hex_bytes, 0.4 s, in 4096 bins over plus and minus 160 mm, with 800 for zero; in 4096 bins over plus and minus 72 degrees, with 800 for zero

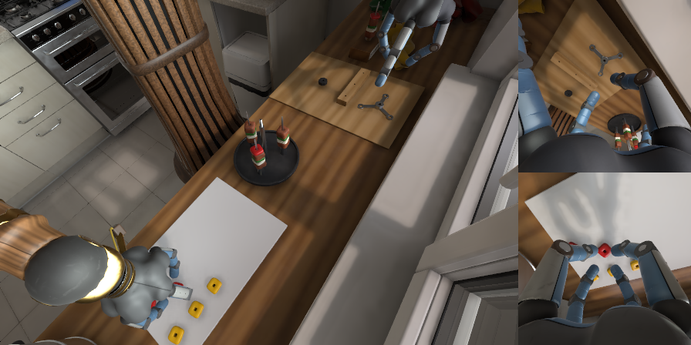R -276 575 46, 0 100 0, 97 0 -23, 42, tips 0 -31 179, 30 0 179, 0 31 179, -30 0 179. L 344 439 609, 0 100 0, 80 0 -60, 36, tips 0 28 179, 146 0 157, 0 -28 179, -146 0 157. Camera 637, -10 86 51, 99 11 0

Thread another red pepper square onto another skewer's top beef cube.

80F80F805800800800C958008008008008008008008008008008008007FF800800800800800D0E800800800800800800800800800800800800
